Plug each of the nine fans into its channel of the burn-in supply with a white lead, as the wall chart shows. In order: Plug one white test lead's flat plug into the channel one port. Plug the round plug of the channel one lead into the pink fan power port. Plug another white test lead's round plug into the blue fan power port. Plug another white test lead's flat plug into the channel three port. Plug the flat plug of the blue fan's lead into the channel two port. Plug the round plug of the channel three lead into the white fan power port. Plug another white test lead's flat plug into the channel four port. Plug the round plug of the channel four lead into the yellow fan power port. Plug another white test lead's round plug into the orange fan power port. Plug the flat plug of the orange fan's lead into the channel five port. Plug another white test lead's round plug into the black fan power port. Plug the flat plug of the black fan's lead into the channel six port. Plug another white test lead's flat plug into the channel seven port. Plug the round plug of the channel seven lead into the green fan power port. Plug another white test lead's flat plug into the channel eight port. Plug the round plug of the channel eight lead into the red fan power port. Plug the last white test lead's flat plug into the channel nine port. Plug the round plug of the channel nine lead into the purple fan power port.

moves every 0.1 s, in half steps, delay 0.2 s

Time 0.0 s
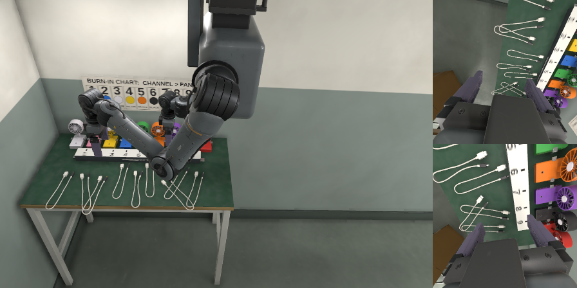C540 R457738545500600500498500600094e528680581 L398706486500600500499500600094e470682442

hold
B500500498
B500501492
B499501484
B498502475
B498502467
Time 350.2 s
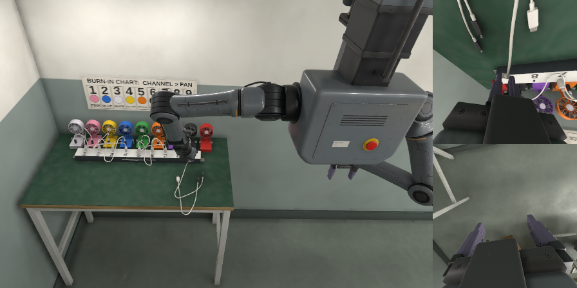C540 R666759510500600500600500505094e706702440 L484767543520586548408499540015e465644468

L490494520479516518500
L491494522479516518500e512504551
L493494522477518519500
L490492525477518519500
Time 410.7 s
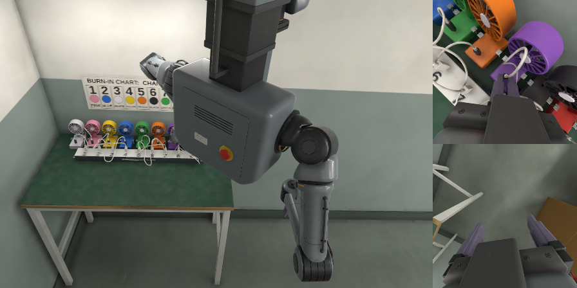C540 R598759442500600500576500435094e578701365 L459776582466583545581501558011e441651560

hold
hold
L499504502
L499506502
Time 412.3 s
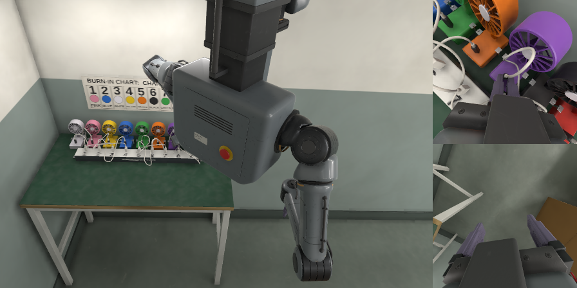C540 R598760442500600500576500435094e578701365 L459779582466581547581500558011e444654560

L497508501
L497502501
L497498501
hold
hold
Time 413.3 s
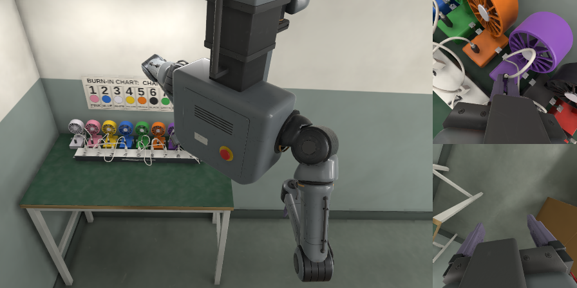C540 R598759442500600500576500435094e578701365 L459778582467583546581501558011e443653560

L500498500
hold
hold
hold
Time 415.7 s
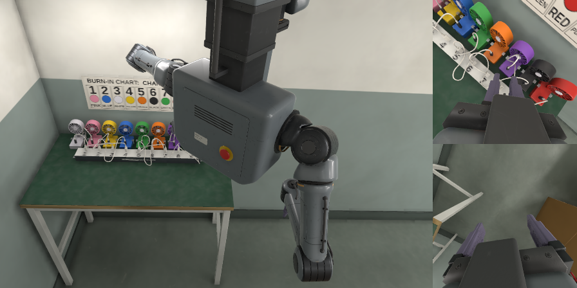C540 R598759442500600500576500435094e578701365 L462746570468582547583501556024e428640555

L480500434502510501535
L487502443500508500500e495500497
Re500500500 L485504447500508500500e514496512
L481506441500510500500e533510524
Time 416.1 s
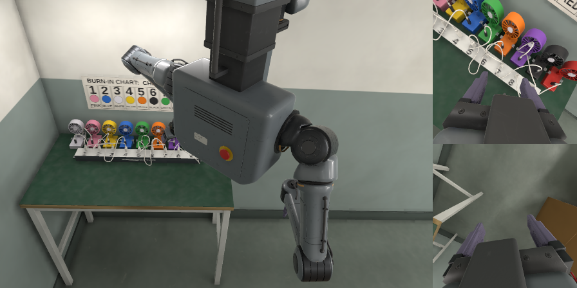C540 R598759442500600500576500435094e578701365 L457745552473582551588500547080e425641552

L483508433500510500500e527530514
L483508437500508500500e512536499
L484506453500506500500e505530496
L493504478500504500500e502518496
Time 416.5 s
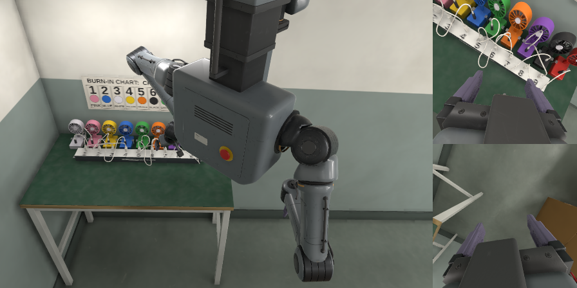C540 R598759442500600500576500435094e578701365 L454746538477582553592500540094e429644555

L499502493e498506499
L500500500
hold
hold
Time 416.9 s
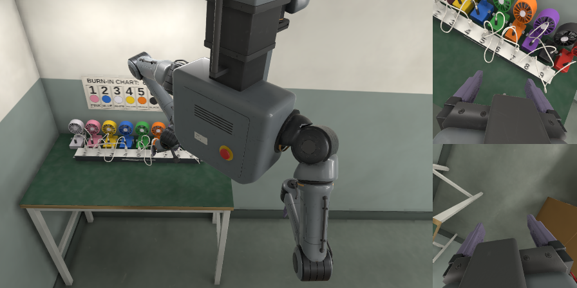C540 R598759442500600500576500435094e578701365 L451747532479582553593500537094e430648554

hold
hold
hold
hold
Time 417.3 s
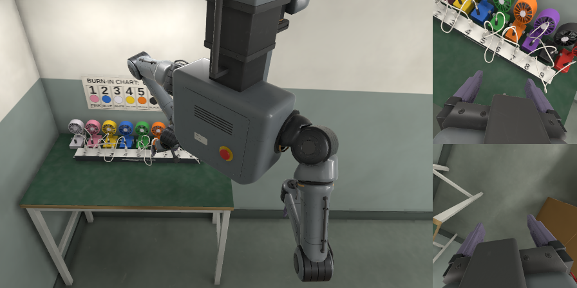C540 R598759442500600500576500435094e578701365 L451747532478582553593500537094e430648554

hold
hold
hold
hold
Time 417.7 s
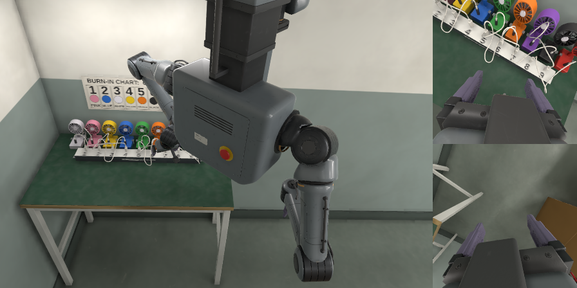C540 R598759442500600500576500435094e578701365 L451747532478582553593500537094e430648554

hold
hold
hold
hold
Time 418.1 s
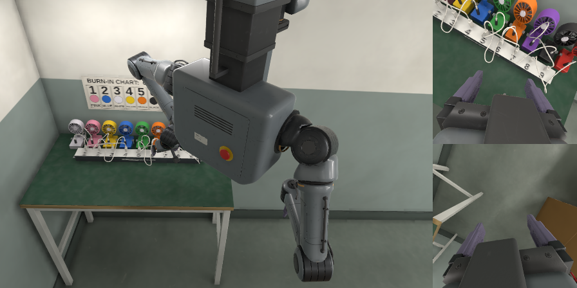C540 R598759442500600500576500435094e578701365 L451747532478582553593500537094e430648554

done
